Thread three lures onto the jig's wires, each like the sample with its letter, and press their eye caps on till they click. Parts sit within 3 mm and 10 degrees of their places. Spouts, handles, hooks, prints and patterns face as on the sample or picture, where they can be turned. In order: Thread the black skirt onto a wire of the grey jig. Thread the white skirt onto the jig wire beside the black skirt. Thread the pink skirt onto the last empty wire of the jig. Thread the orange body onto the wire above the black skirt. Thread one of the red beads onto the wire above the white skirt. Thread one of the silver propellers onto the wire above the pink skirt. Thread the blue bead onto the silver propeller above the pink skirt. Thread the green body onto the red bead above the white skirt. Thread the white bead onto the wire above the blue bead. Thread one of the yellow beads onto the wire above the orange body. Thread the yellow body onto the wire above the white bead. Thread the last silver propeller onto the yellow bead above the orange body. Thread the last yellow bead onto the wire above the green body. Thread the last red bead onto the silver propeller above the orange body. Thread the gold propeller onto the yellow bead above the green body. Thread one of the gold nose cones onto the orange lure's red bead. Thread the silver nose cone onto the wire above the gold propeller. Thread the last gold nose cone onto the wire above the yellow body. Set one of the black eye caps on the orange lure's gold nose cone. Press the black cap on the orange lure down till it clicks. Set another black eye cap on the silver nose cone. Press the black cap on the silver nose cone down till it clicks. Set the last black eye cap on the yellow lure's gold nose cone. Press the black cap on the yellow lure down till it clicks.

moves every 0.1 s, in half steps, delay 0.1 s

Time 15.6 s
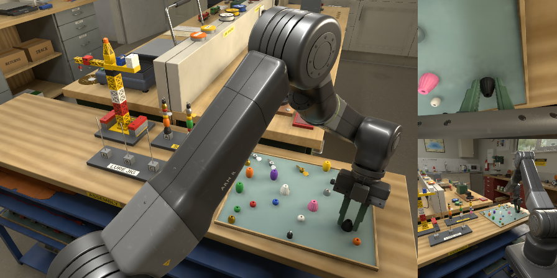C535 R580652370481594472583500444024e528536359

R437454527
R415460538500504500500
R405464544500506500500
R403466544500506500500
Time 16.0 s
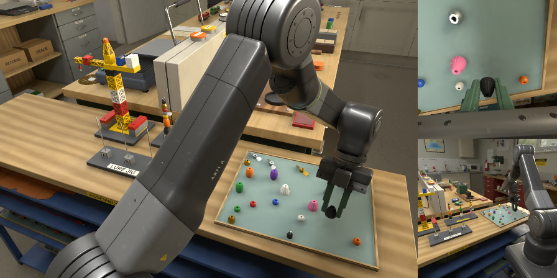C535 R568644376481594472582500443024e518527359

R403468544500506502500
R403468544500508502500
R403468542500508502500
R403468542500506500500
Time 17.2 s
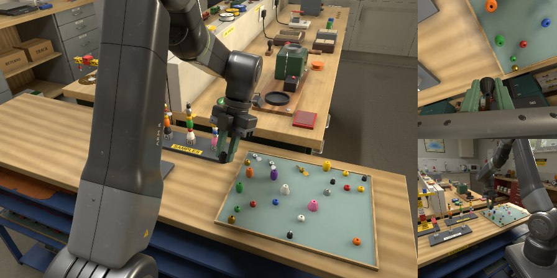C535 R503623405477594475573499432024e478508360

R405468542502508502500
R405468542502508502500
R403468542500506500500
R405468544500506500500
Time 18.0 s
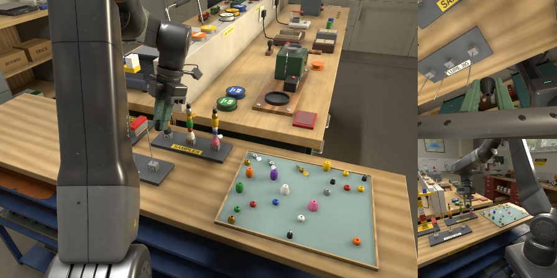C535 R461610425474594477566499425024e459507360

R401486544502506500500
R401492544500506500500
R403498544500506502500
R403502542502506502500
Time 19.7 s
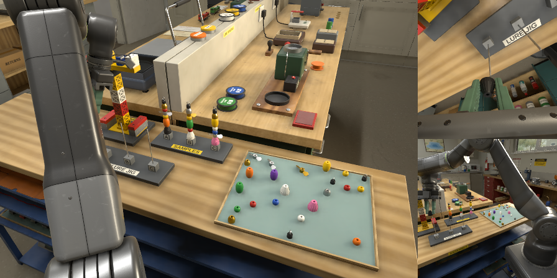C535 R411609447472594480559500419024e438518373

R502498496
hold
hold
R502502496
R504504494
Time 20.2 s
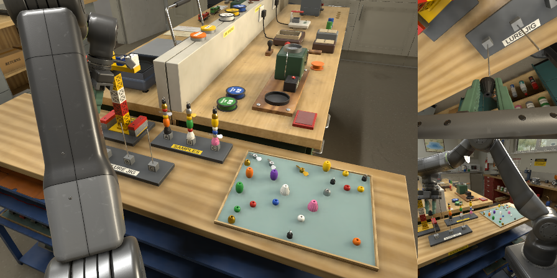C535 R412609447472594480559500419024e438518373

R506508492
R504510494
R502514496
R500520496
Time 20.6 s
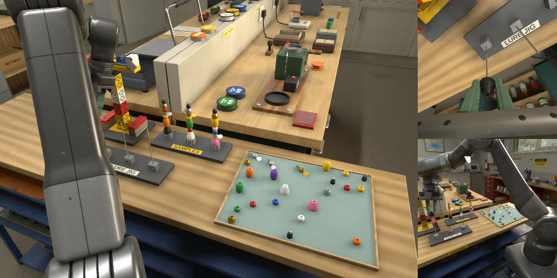C535 R412611446472594480559500419024e439518373

R500534498
R500548498
R502568498
R502586498
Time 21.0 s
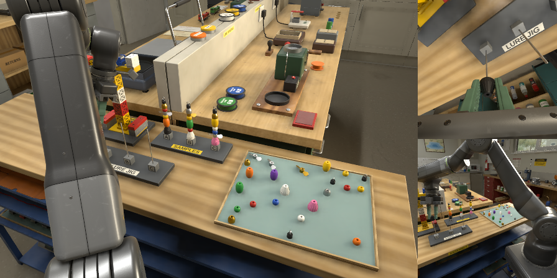C535 R412619446472594480559500419024e438520376

R500592498
R500584498
R500562496
R502538498500502500510
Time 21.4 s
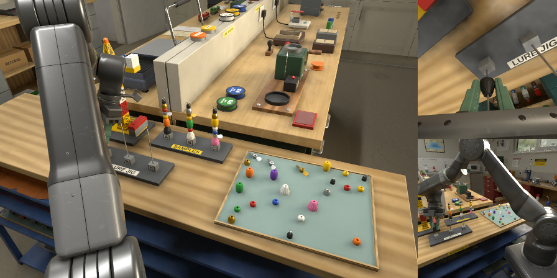C535 R412639446472594479559500419024e436528383

R502516498
hold
hold
hold
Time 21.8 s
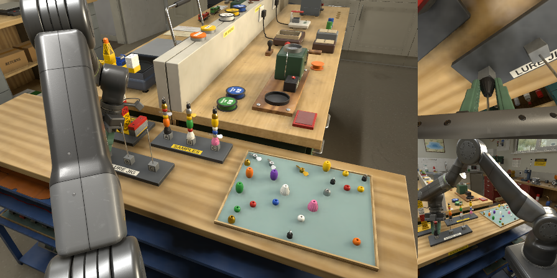C535 R413644446472594479559500419024e435531385

hold
hold
hold
R500470498
R500440498
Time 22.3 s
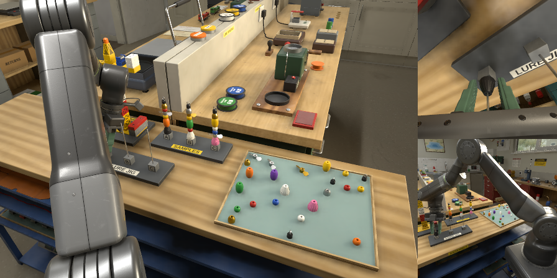C535 R413643446472594479559500419034e435531385

R500412496
R500398496502498500504
R500390498
R506394496
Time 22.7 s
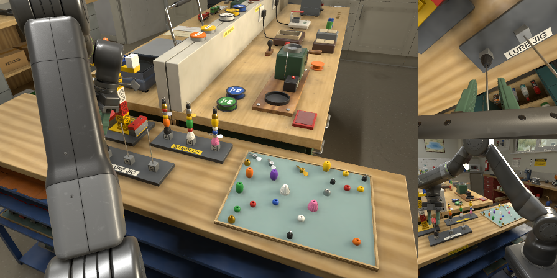C535 R413624446472594480559501419034e437523378

R540418485498496500500
R575450472498492500500
R595478468500490500500
R601494464500488500500
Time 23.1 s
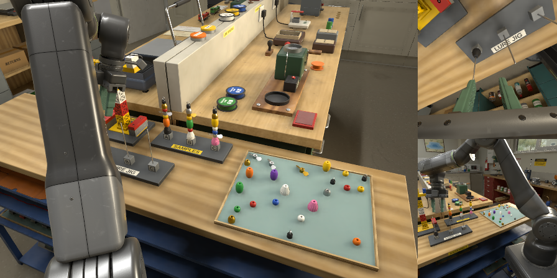C535 R424608443473594479562500422038e443515371

R603504464500488500500
R605510464500488498500
R605514462500488498500
R603516462500488500500
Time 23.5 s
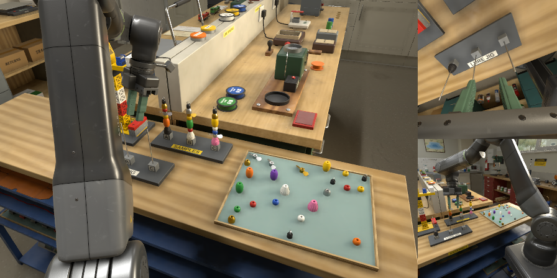C535 R447610435475594476569500428038e452511367

R601520464500488500500
R601526464500488498500
R599528464500488498500
R599530464500488498500
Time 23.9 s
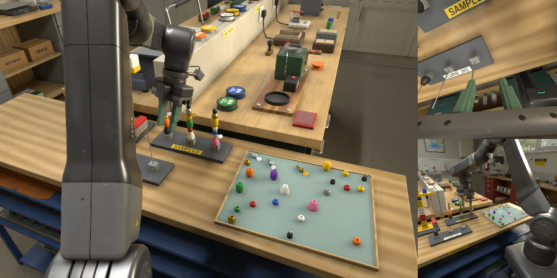C535 R469615428477594474575501434038e461510366

R599532466500488498500
R599534466500488500500
R599534464500488500500
R599534464500488498500
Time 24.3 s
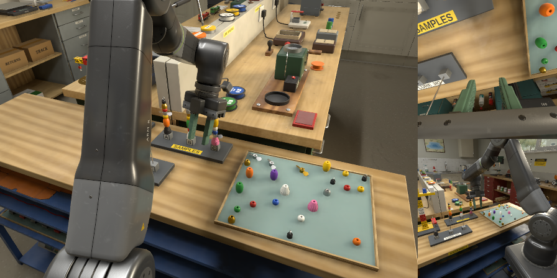C535 R492623421479594472581501441038e471512368

R599532464500486498500
R597534464500486498500
R597534466500488498500
R599532466500488498500
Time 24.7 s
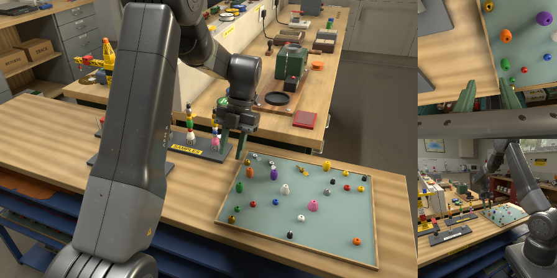C535 R514631413482594470587500450038e482516370

R599532466500488500500
R597534466500488500500
R595534468500490498500
R587530468500494498500
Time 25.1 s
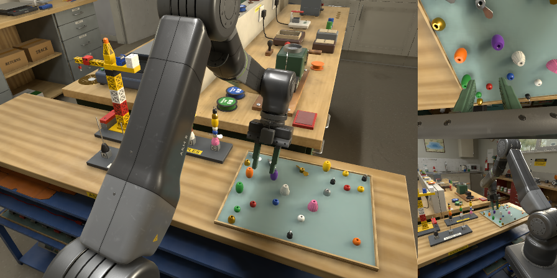C535 R536638406485594469591501458038e495523372

R565522475
R544514483
R520506494
R504502498
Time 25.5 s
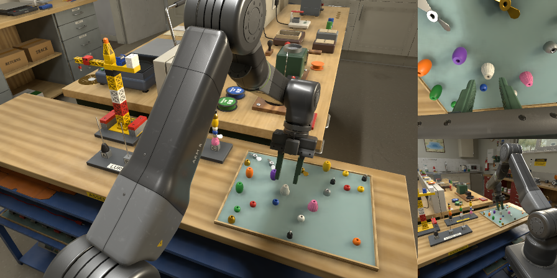C535 R549643402486594469591500459038e504528372

hold
R498498498
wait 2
R498498500
R496498500
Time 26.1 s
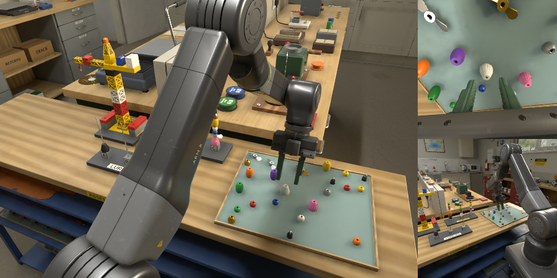C535 R549643402486594468591500459038e505528372

hold
hold
hold
R500524498
R500546498
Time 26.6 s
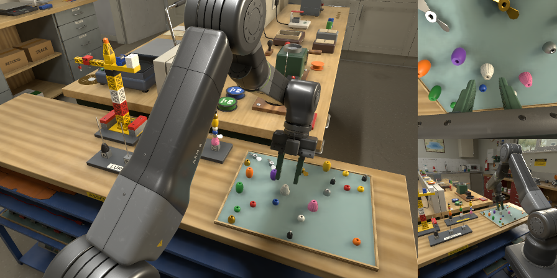C535 R549643402486594468591500459038e505528373

R498544498
R498528498
R498512498
hold
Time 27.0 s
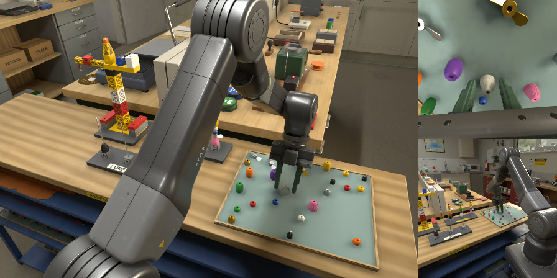C535 R549652402486594468591500459038e507533376

hold
R500498498500500500482
hold
hold
hold
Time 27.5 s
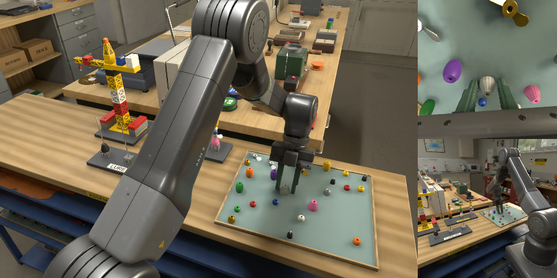C535 R549652402486594468591500459024e507533376

hold
hold
R498500500502500500496
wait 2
R486478502
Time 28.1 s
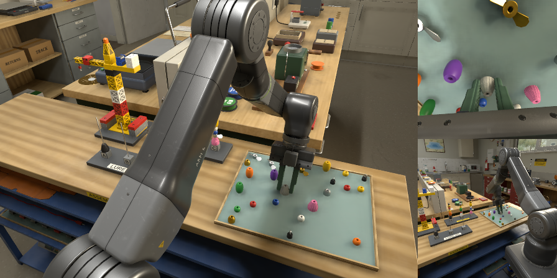C535 R549652402486594469591500459023e507533376

R468456509
R440444517
R418446522
R407448526
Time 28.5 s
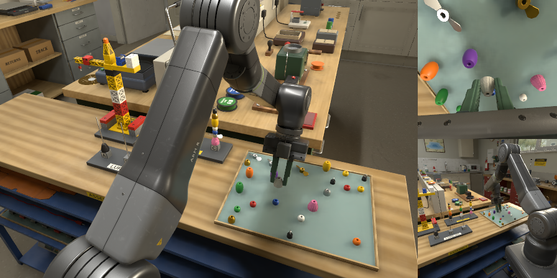C535 R542645404486594469591500459023e501527374

R405450528
R405452528
R407452528
R407450528
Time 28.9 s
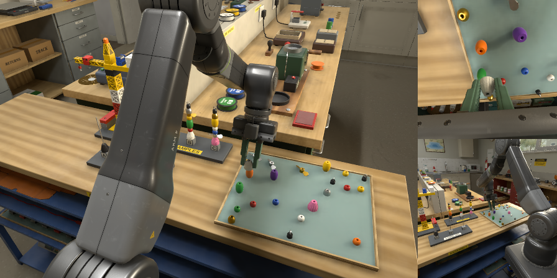C535 R521634410486594469591500459023e487519371

R405450528
R405452528
R407452528
R405452528
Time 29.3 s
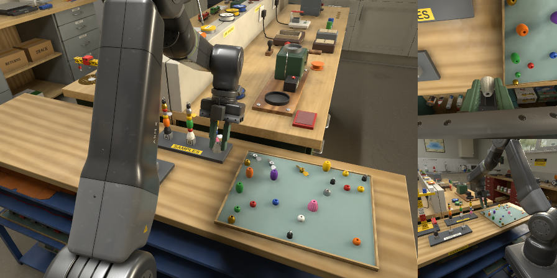C535 R500623417486594469591500459023e474513368

R403456528
R403462528
R401468528
R399472530
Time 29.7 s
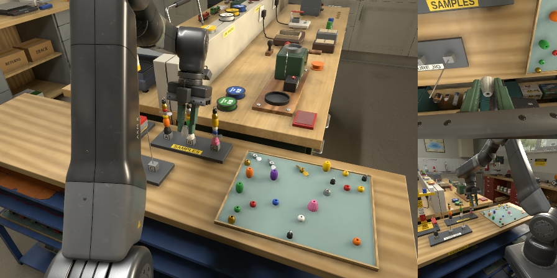C535 R478614424486594469591500459023e464510365

R399478530
R399486528
R397490528
R399494528
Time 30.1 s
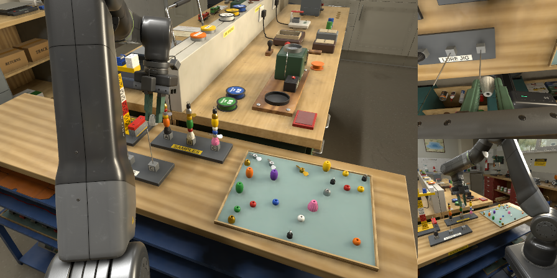C535 R456609431487594469591500459023e454511367

R409498526
R430502520
R452500513
R478500504
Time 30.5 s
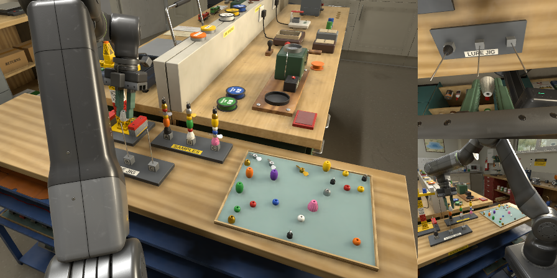C535 R436609436486594469591500459023e445514370

hold
R502498498
hold
hold
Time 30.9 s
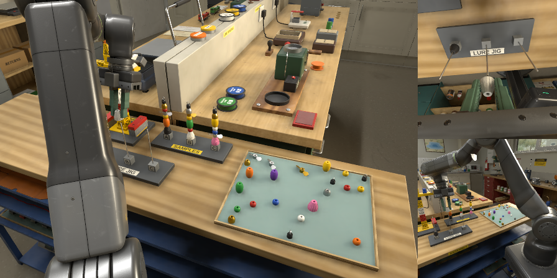C535 R433609437486594469591500459023e444515371

hold
hold
R502498496
hold
R502498498
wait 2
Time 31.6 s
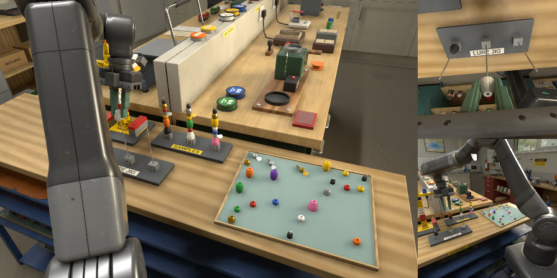C535 R433609437486594469591500459023e444515371

R502510496
R502520496
R500522498
R500522498
R500536498
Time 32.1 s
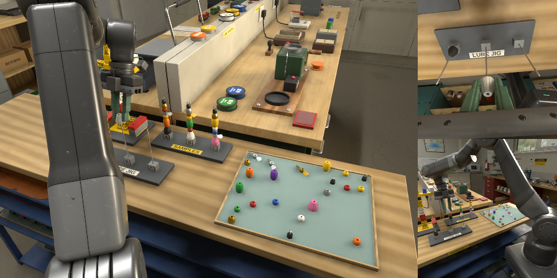C535 R433612437486594469591500459023e444516372

R500554498
R500574498
R500584498
R502586498
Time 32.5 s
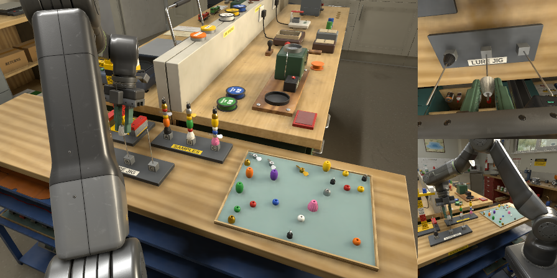C535 R433624437486594469591500459023e443520377

R502580498
R500560496
R500536498502500500511
R500516498
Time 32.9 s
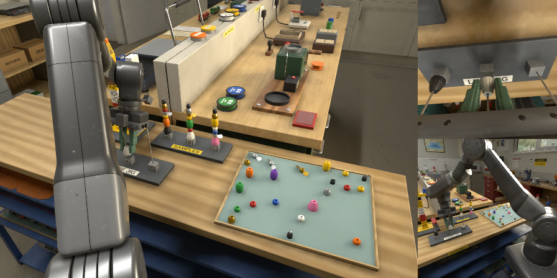C535 R433642437486594469591500459023e441527384

R500504496500500500500
R500498498
hold
hold
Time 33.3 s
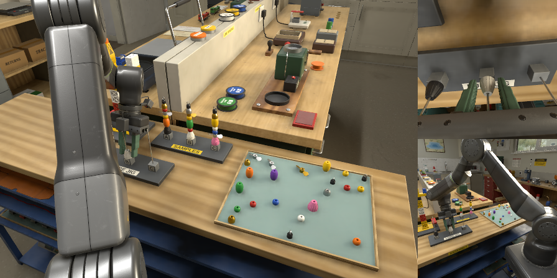C535 R433644437486594469591500459034e441528385

hold
R500470496
R500440496
R500414498
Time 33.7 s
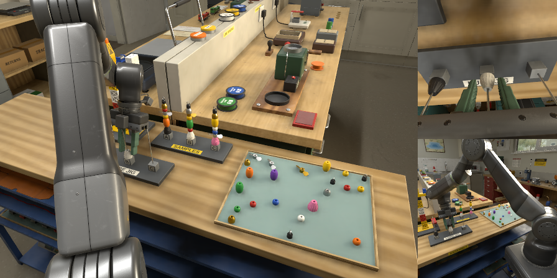C535 R433640437486594469591500459034e441527384

R500400498500500500504
R502392498
R506396496
R536418483
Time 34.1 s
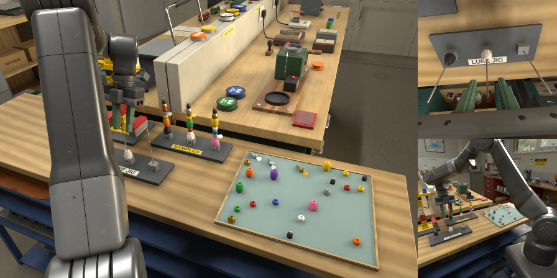C535 R433621438486594469591500459034e443518375

R567446470
R589478464
R597502460
R599516458
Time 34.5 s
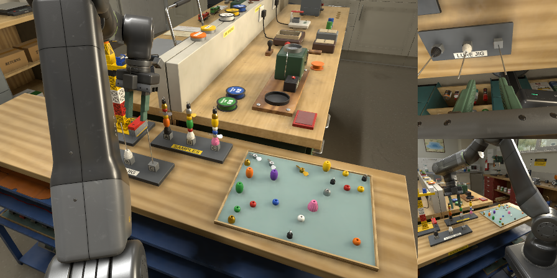C535 R449609431486594469591501459038e450512367

R599520458
R597524458
R597526460
R597526460
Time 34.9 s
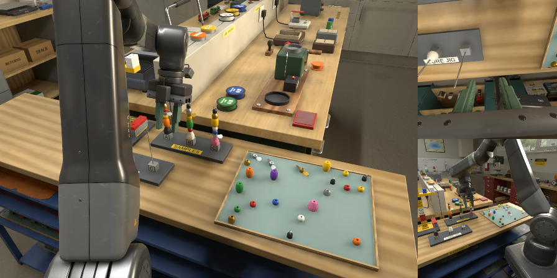C535 R470614423485594469591501459038e460509365

R597528460
R597530460
R597528460
R595528460
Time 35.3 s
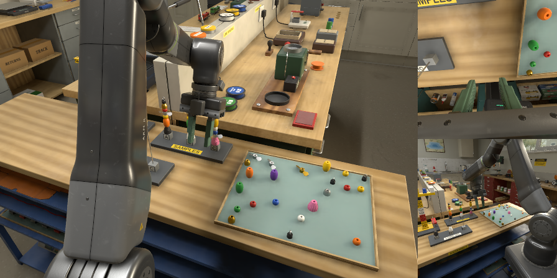C535 R492621415485594469591501459038e469510364

R595530460
R595530460
R595528458
R595528460
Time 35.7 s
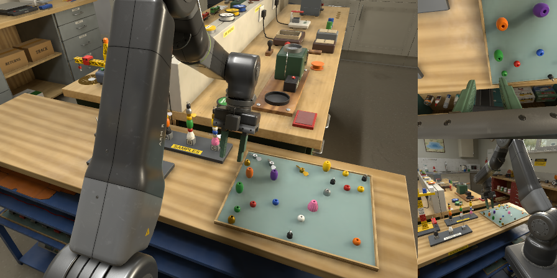C535 R514627406485594469591501459038e481512365

R597528460
R597530460
R595528462
R595528460
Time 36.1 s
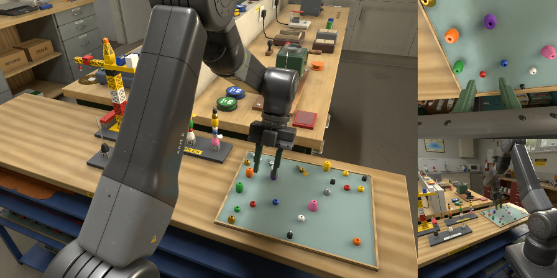C535 R535634398485594469591501459038e493517366

R595528460
R591528462
R583526466
R563520473
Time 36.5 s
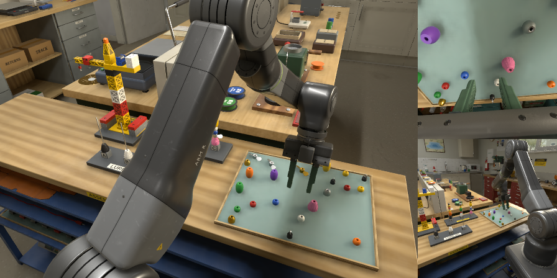C535 R556641390485594469591501459038e507524366

R542512481
R520504492
hold
hold
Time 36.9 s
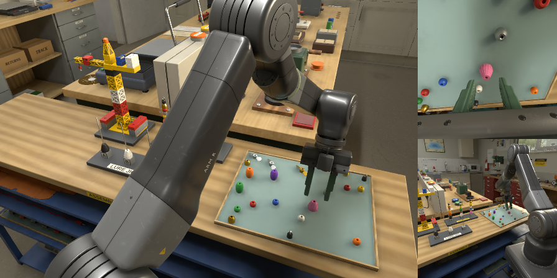C535 R564643387486594469591501459038e514528365

hold
hold
hold
R496500500
hold
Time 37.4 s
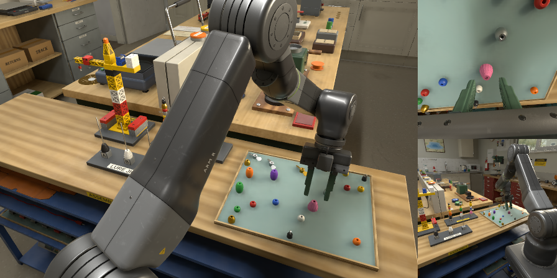C535 R564643387486594469591500459038e514528365

R496498500
hold
hold
R500522498
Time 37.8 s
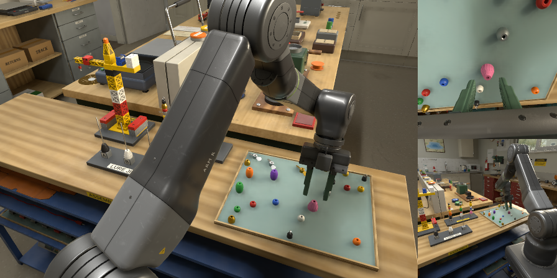C535 R564643387486594469591500459038e514528365

R500544498
R500544500
R498528500
R498512498
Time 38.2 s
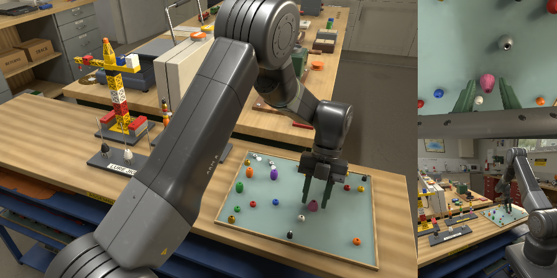C535 R564651387486594469591500459038e516532368

hold
hold
R498498500500500500482
hold
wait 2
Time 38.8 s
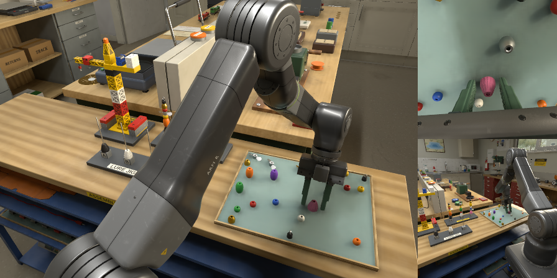C535 R564652387486594469591500459038e516533368

hold
hold
R500500498500500500494
hold
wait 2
